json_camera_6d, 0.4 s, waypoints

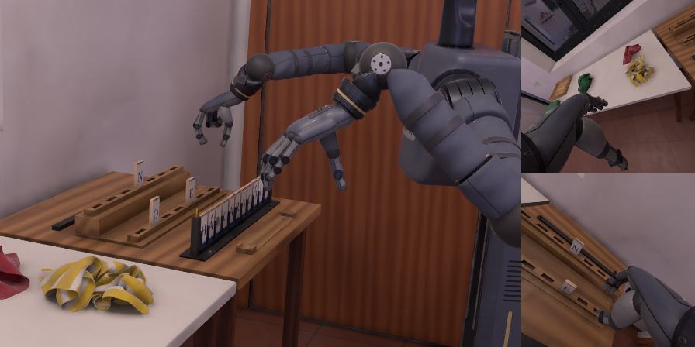R -120 -85 2203, -8 96 25, -95 -15 27, 36, tips 15 21 124, 24 73 125, 7 73 126, -10 40 66, -22 39 60. L 71 14 1391, -6 97 25, 100 5 4, 96, tips 15 12 123, 21 -106 124, 4 -106 125, -13 -107 122, -28 -104 102. Base. Camera 654, 6 -97 -25
{"right": {"position": [-0.120, -0.085, 2.203], "rotation": [-0.298, 0.221, -0.929, -0.951, -0.149, 0.270], "gripper": 0.036, "thumb": [0.015, 0.021, 0.124], "index": [0.024, 0.073, 0.125], "middle": [0.007, 0.073, 0.126], "ring": [-0.010, 0.040, 0.066], "little": [-0.022, 0.039, 0.060]}, "left": {"position": [0.071, 0.014, 1.391], "rotation": [-0.029, -0.255, 0.966, 0.998, 0.053, 0.044], "gripper": 0.096, "thumb": [0.015, 0.012, 0.123], "index": [0.021, -0.106, 0.124], "middle": [0.004, -0.106, 0.125], "ring": [-0.013, -0.107, 0.122], "little": [-0.028, -0.104, 0.102]}, "base": [0.000, 0.000, 0.000]}

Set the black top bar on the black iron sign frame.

{"right": {"position": [-0.191, -0.093, 2.194], "rotation": [-0.299, 0.221, -0.928, -0.950, -0.155, 0.269], "gripper": 0.037, "thumb": [0.015, 0.022, 0.124], "index": [0.024, 0.073, 0.125], "middle": [0.007, 0.073, 0.126], "ring": [-0.010, 0.040, 0.065], "little": [-0.021, 0.039, 0.059]}, "left": {"position": [0.071, 0.014, 1.391], "rotation": [-0.029, -0.256, 0.966, 0.998, 0.053, 0.044], "gripper": 0.096, "thumb": [0.015, 0.012, 0.123], "index": [0.021, -0.106, 0.124], "middle": [0.004, -0.106, 0.125], "ring": [-0.013, -0.107, 0.122], "little": [-0.028, -0.104, 0.102]}, "base": [0.000, 0.000, 0.001]}
